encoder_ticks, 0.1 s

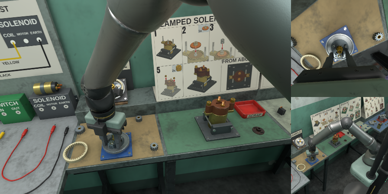R joints -42 46 0 92 1 42 65, 461 383 41, 0 1 -100, -40 -91 0, 38. Torso joints 519. Camera 55 283 488, 82 -5 -57, -11 -99 -7
1565,2569,2043,3094,2061,2528,2789,38,519

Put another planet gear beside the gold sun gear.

1573,2551,2045,3091,2058,2549,2776,38,519
